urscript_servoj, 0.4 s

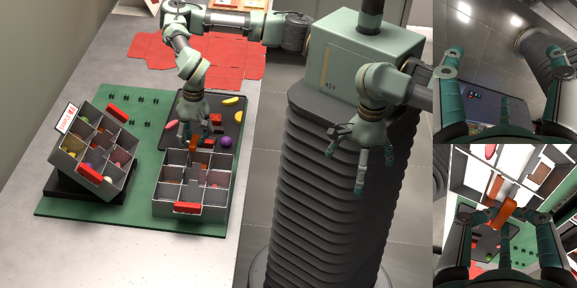R joints 97 57 -99 118 -120 103 -94, 430 -283 133, 0 0 -100, 53 -85 0, 27, tips 0 -22 147, 18 11 146, -18 11 146. L joints 116 48 -90 112 -111 127 -69, 419 235 310, 0 0 -100, 0 -100 0, 142, tips 0 82 147, 71 -41 147, -71 -41 147. Torso joints 402. Base. Camera 1588 746 1259, -63 -51 -59, -65 76 4
servoj([1.6991, 1.0032, -1.7256, 2.0567, -2.0981, 1.8039, -1.6460]) # right
rq_move(206) # right
set_thumb([0.000, -0.022, 0.147]) # right
set_index([0.018, 0.011, 0.146]) # right
set_middle([-0.018, 0.011, 0.146]) # right
servoj([2.0240, 0.8443, -1.5690, 1.9553, -1.9432, 2.2081, -1.1990]) # left
rq_move(0) # left
set_thumb([0.000, 0.082, 0.147]) # left
set_index([0.071, -0.041, 0.147]) # left
set_middle([-0.071, -0.041, 0.147]) # left
set_torso([0.402])
set_base([0.000, 0.000, 0.0000])

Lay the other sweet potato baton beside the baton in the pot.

servoj([1.6630, 0.9585, -1.7330, 2.0196, -2.1129, 1.7655, -1.6603]) # right
rq_move(232) # right
set_thumb([0.000, -0.018, 0.145]) # right
set_index([0.015, 0.008, 0.145]) # right
set_middle([-0.016, 0.007, 0.145]) # right
servoj([2.0240, 0.8453, -1.5684, 1.9561, -1.9426, 2.2079, -1.1988]) # left
set_base([0.000, 0.000, 0.0001])
